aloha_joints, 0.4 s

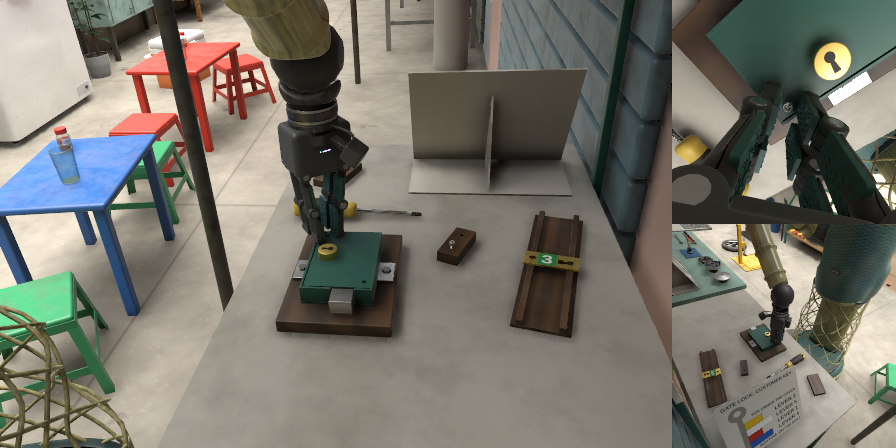R joints 121 17 44 111 -68 -50 -39, 655 -6 862, -1 0 -100, -93 -37 1, 16. Torso joints 612. Camera 638 -699 1276, 4 85 -52, 99 -10 -8
[2.108, 0.304, 0.770, 1.932, -1.187, -0.870, -0.687, 0.14, 0.612]

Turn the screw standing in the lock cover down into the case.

[2.042, 0.379, 0.858, 1.951, -1.282, -0.957, -1.506, 0.14, 0.612]
